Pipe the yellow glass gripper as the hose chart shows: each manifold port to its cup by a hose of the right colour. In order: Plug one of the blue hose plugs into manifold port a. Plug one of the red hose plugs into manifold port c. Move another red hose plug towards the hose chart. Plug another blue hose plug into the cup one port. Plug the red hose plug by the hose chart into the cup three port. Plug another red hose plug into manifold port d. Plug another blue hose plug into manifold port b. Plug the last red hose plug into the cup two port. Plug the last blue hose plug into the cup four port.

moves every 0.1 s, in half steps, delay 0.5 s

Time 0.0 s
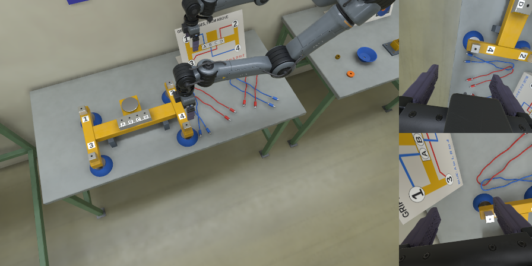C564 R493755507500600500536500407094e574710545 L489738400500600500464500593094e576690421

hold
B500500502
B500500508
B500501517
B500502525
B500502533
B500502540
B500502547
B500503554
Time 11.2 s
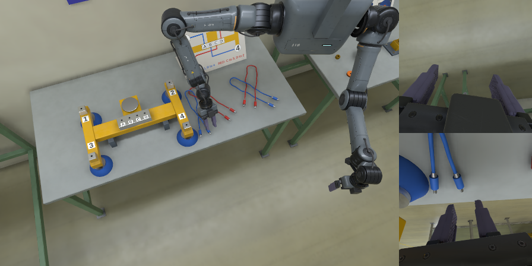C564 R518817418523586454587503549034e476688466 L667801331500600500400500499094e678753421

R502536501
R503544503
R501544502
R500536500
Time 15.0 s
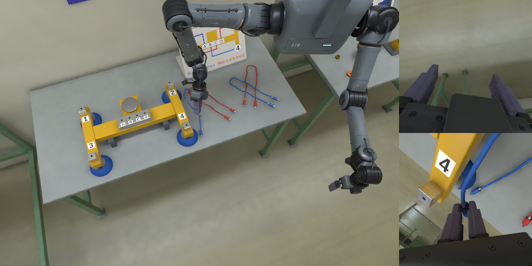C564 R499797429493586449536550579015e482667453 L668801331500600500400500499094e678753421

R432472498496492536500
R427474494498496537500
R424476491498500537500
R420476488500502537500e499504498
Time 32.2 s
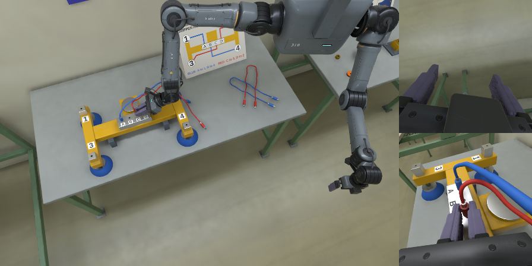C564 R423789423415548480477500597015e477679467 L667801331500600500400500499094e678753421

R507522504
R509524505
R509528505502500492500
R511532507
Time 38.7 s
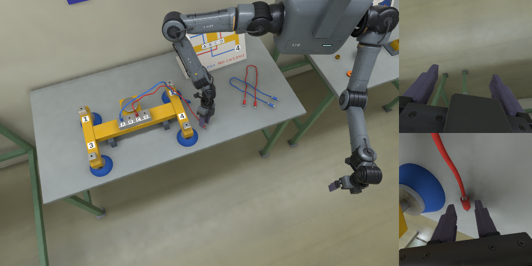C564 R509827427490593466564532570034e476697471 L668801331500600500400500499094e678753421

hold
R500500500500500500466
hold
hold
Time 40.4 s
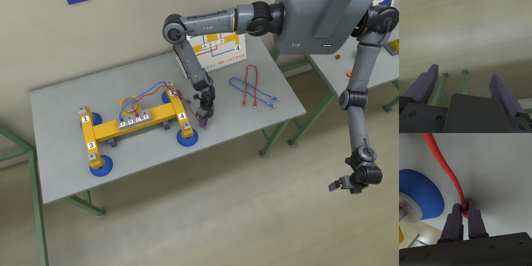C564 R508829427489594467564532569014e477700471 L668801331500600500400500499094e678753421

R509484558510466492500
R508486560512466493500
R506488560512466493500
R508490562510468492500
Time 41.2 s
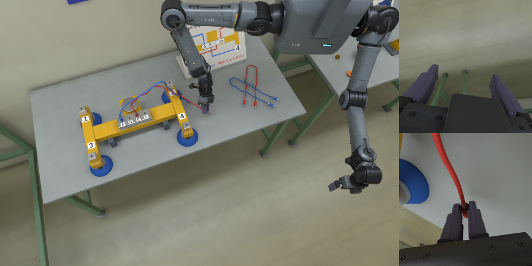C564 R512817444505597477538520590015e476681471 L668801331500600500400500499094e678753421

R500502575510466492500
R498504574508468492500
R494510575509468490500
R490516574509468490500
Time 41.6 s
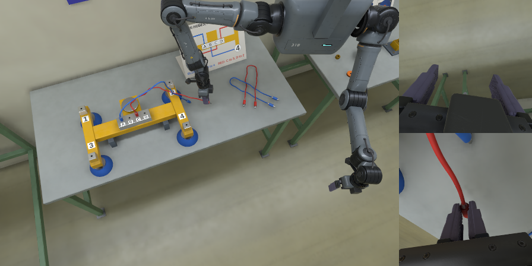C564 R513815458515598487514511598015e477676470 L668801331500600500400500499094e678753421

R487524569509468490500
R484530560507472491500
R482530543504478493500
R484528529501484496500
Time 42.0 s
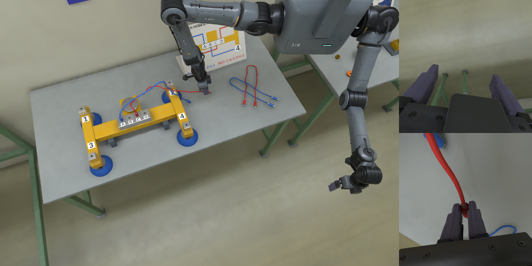C564 R513815473522597498492504600015e477674470 L668801331500600500400500499094e678753421

R490528514501490498500
R497528503
R501526498
R502520501
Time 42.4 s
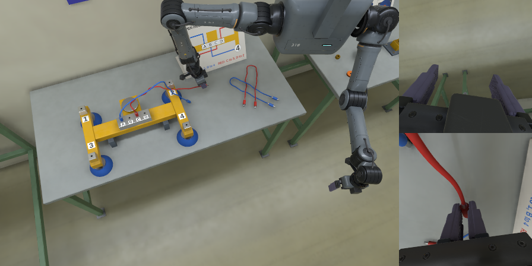C564 R509821489529595511467500594015e476680470 L668801331500600500400500499094e678753421

R500510500
R500504500
hold
hold
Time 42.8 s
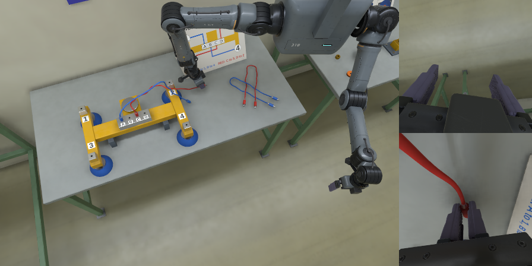C564 R508828492530594513461500592015e476686472 L668801331500600500400500499094e678753421

R500500500500500500519
hold
R500500500500502500500
hold
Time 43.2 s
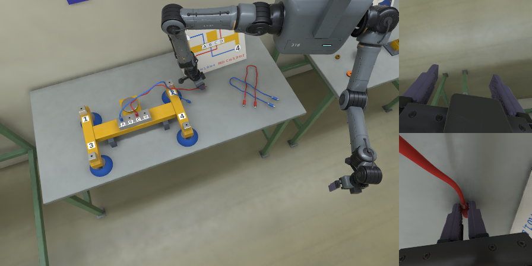C564 R508830492530595513461500592015e476689473 L668801331500600500400500499094e678753421

hold
hold
hold
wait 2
R504482501
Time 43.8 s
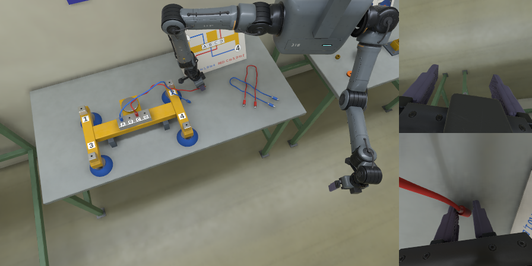C564 R508830492530595513461500592033e476689473 L668801331500600500400500499094e678753421

R504464501
R500454494500500506500
R498452483501500513500
R495464465500502523500
R489480451500504531500
R488492447501504534500
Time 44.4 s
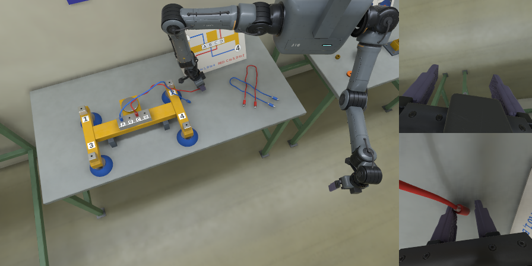C564 R508828492530595513461500592034e476688472 L668801331500600500400500499094e678753421

R487496449501504535500
R488500453499506535500
R488502455497506534500
R487504457497506534500
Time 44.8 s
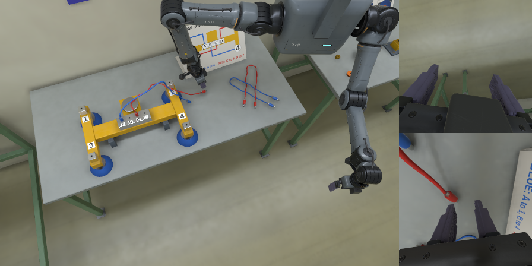C564 R507819488520597513462496593034e477678469 L668801331500600500400500499094e678753421

R486504461495506534500
R481504464494506536500
R477504469494508536500
R475504477495508532500
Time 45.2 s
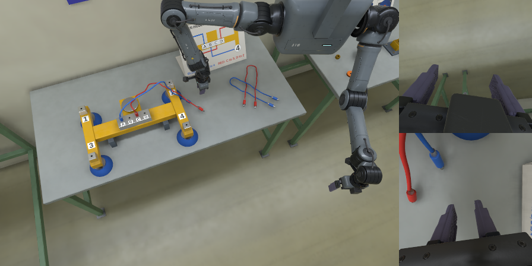C564 R505817476494599512468487594034e477678469 L668801331500600500400500499094e678753421

R475504485496506528500
R479502494496506524500
R484500500497506518500
hold
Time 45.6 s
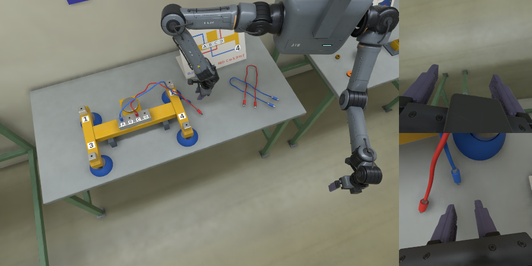C564 R501818467469595509477483596034e476689471 L668801331500600500400500499094e678753421

R498500501499500502500
R498500501
hold
R502498499
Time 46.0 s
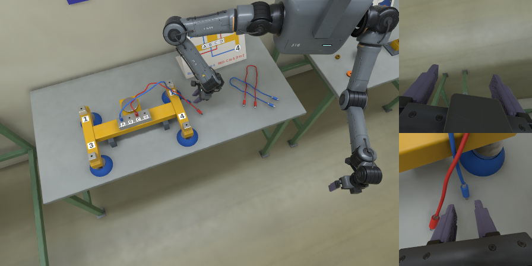C564 R496819464450586508486483598034e477703471 L668801331500600500400500499094e678753421

R511488489
R519478476
R515482475
R507492481
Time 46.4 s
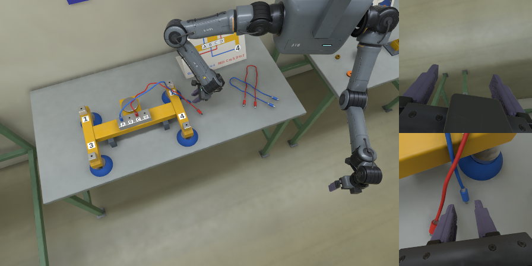C564 R495818464447584508488483598034e477705472 L668801331500600500400500499094e678753421

R506498487
R506498487e504512478
R504498485e505504466
R505498483e504500462
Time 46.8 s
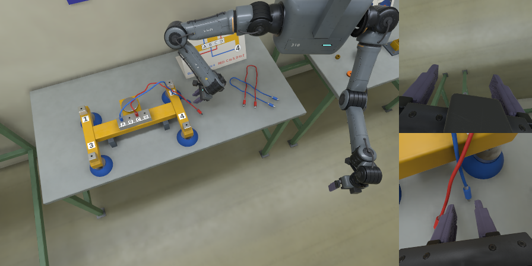C564 R497816461447584508487483598034e478708471 L668801331500600500400500499094e678753421

R508498486e505498458
R504496485e504490455
R504496485e505492458
R504496487e506492462
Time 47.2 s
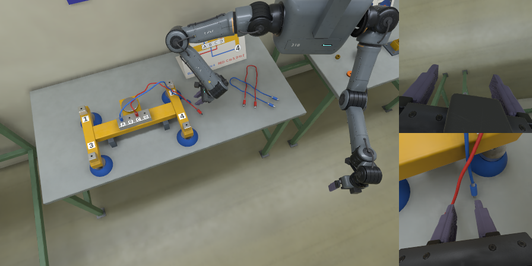C564 R499815458447584508488483598034e479712468 L668801331500600500400500499094e678754421

R503500474e510492457
R501512442e516500448
R495528426e519510455
R485546442e514512473
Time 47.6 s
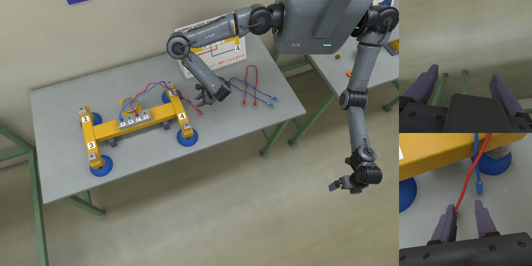C564 R500814454447584508487483598034e480711459 L668801331500600500400500499094e678753421

R476556473500500500500
R475550501
R483538524
R495520542
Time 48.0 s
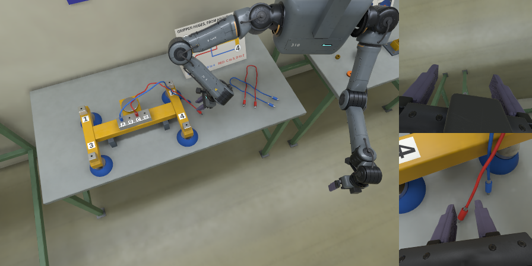C564 R501815446447584508488483598034e482710449 L668801331500600500400500499094e678753421

R506508554
R513502558
R517500559
R516500561
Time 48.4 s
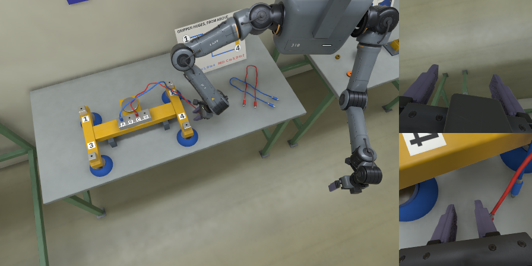C564 R497824438446584508488483598034e484712446 L668801331500600500400500499094e678754421

R511498557
R505496551
R498496543
R493496533
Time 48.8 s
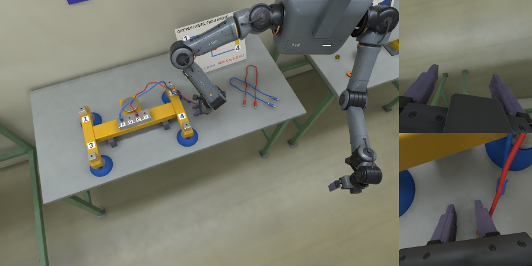C564 R497829450446584508488483598034e483713450 L668801331500600500400500499094e678754421

R494496523
hold
hold
R501500498
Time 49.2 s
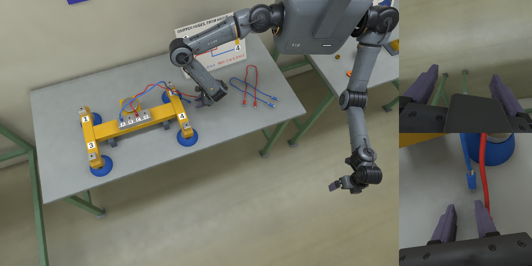C564 R499828462446584508488483598034e482714454 L668801331500600500400500499094e678754421

hold
hold
hold
hold
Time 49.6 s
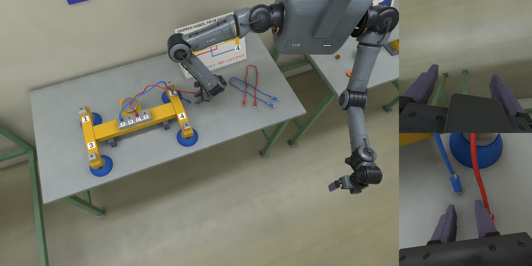C564 R498827468446584508488483598034e481712457 L668801331500600500400500499094e678754421

hold
hold
hold
hold
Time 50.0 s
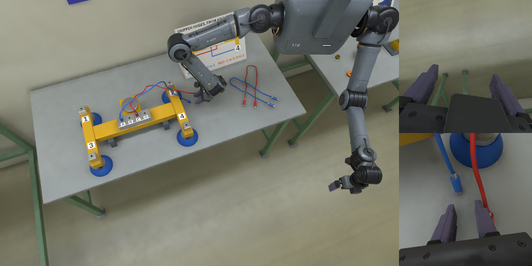C564 R498827468446584508488483598034e481712457 L668801331500600500400500499094e678754421

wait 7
R485490494501502498500
R471480486503504497500
R459480484504504495500
R456488486502504494500
R465502492501502496500
R476512496
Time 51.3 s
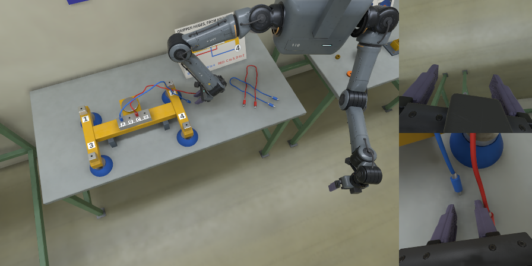C564 R498827468446584508488483598034e481712457 L668801331500600500400500499094e678754421

R488512499
R491506502
hold
hold
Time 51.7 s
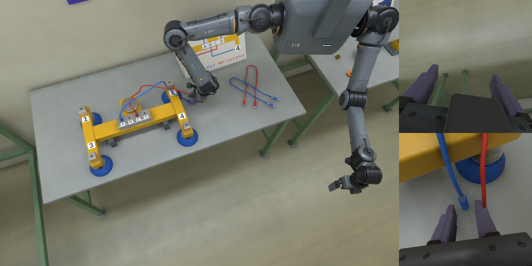C564 R489824464450586511490482598034e477702465 L667801331500600500400500499094e678754421

hold
R500502500500500500466
hold
R500500500
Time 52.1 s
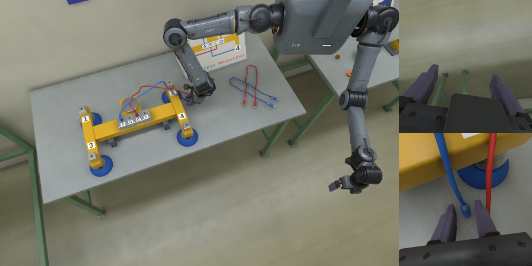C564 R486826464450586511490482598034e477701466 L668801331500600500400500499094e678754421

hold
hold
hold
hold
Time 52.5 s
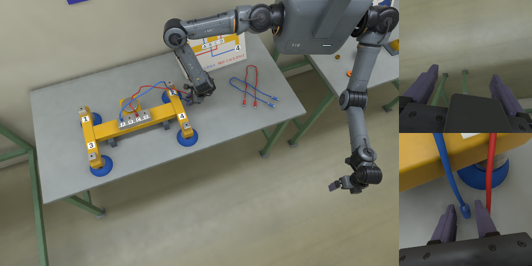C564 R486826464450586511490482598034e477701466 L668801331500600500400500499094e678754421

hold
R507482496
R517464492
R525446490
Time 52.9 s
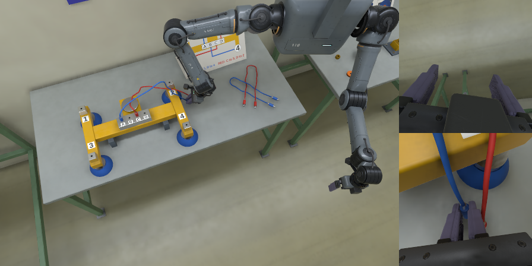C564 R486826464450586511490482598014e477701466 L668801331500600500400500499094e678754421

R528430489500502500500
R509418484493508496500
R484412483485512494500
R452416485481512493500e516408639
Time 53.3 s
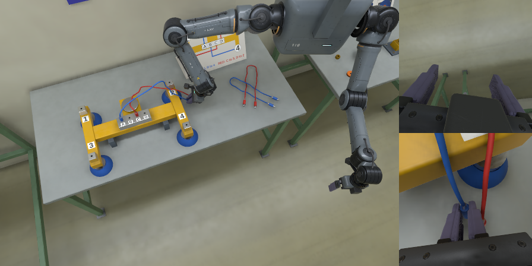C564 R488823463450586511490482598014e477700467 L668801331500600500400500499094e678754421

R430426483479512492500
R417436483481512495500
R411442484484510498500
R407446485485508500500e534468565
